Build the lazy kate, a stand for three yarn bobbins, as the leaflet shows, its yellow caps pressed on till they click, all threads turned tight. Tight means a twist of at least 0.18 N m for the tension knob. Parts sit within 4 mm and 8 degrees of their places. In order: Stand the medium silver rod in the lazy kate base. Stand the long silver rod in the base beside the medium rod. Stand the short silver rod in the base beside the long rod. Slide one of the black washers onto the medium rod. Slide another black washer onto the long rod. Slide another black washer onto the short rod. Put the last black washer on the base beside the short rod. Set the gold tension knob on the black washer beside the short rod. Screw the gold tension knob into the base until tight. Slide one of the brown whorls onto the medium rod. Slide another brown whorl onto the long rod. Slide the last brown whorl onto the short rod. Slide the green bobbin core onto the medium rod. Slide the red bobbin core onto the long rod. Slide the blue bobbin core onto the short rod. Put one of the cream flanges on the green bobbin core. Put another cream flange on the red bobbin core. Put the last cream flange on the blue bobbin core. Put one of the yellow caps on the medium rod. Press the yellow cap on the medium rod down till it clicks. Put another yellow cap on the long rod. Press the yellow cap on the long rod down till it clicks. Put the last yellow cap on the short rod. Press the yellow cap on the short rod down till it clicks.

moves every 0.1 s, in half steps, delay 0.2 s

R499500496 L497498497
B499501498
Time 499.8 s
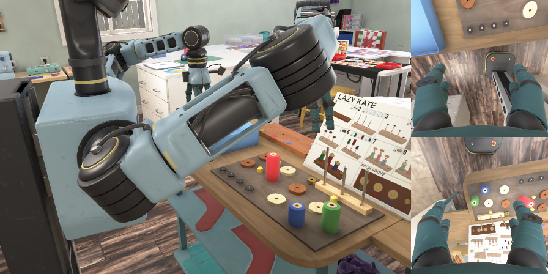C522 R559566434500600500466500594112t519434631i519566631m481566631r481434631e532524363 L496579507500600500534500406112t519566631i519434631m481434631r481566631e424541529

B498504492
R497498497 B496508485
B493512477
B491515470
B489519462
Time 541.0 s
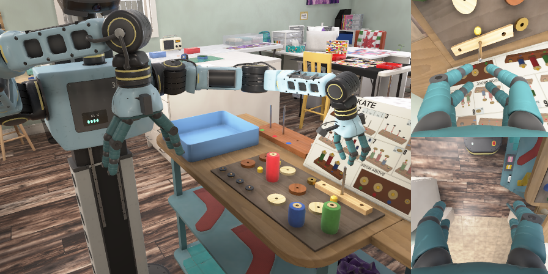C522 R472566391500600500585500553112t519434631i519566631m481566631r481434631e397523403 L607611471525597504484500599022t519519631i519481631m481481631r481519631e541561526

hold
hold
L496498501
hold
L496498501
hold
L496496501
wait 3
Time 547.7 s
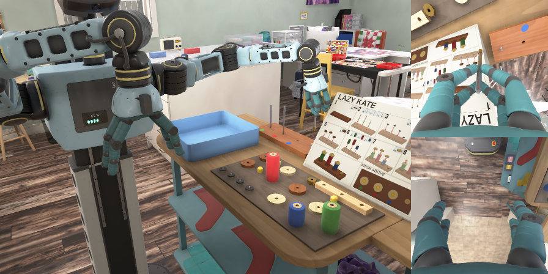C522 R472566391500600500585500553112t519434631i519566631m481566631r481434631e397523403 L603595540526597504484501599002t519509630i519491630m481494630r481504630e520550571

L487482632
L487504629
L490540609
L491580579e484526513
L494608545
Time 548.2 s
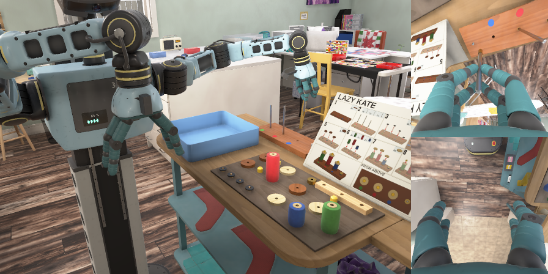C522 R472566391500600500585500553112t519434631i519566631m481566631r481434631e397523403 L601590568525597503484501599002t519509630i519491630m481494630r481504630e512548577

L496622521501500499500
L496614507
L496594501
L496564499
L496532499
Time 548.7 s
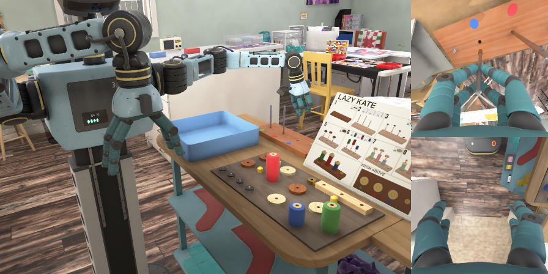C522 R472566391500600500585500553112t519434631i519566631m481566631r481434631e397523403 L601612579526597504484500599002t519509630i519491630m481494630r481504630e510554579

hold
hold
hold
L497498500
hold
Li500522488
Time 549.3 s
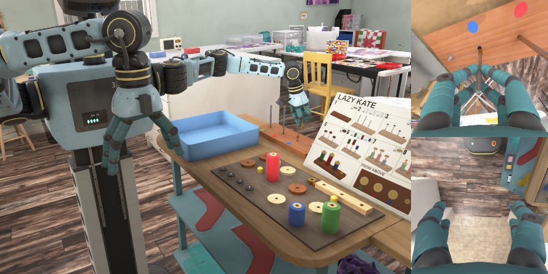C522 R472566391500600500585500553112t519434631i519566631m481566631r481434631e397523403 L601620579526597504484500599002t519509630i519491630m481494630r481504630e510556579

L499498499
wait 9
L494502500
L494508500
L494510500
L496512499
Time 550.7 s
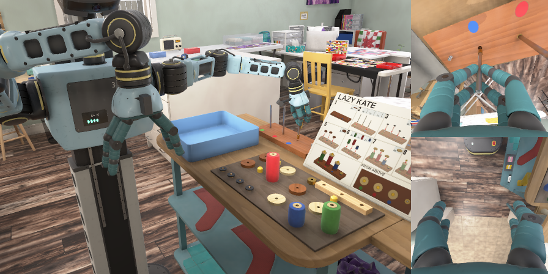C522 R472566391500600500585500553112t519434631i519566631m481566631r481434631e397523403 L601621579526597504484500599002t519509630i519491630m481494630r481504630e510556579

L496512499
L496512499
L497512500
L497510500
L497512500
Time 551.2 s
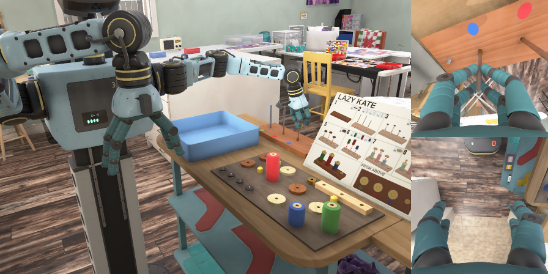C522 R472566391500600500585500553112t519434631i519566631m481566631r481434631e397523403 L600624579526597504484500599002t519509630i519491630m481494630r481504630e510556579

L497512500
L497510500
hold
L496502501
hold
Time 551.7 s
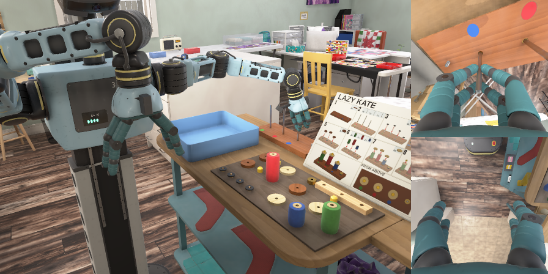C522 R472566391500600500585500553112t519434631i519566631m481566631r481434631e397523403 L600627579526597504484500599002t519509630i519491630m481494630r481504630e511557578

hold
Lt500488495
Li500521488m500519489r500480488
Lt500494498i500511495m500509495r500490495
Lt500500499i500499500m500499500r500501500
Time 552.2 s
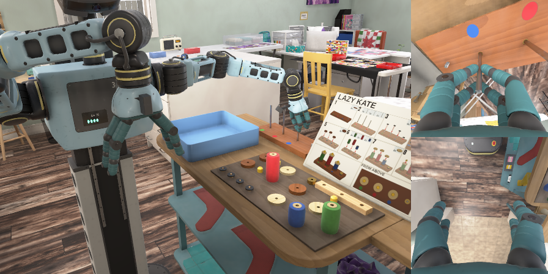C522 R472566391500600500585500553112t519434631i519566631m481566631r481434631e397523403 L600627579526597504484500599002t519509630i519491630m481494630r481504630e511557578

Lt500502500i500497500m500498500r500503500
Lt500504500i500496500m500496500r500504500
Lt500508500i500492500m500491500r500511500
Li500494500
Lt500503500r500508500
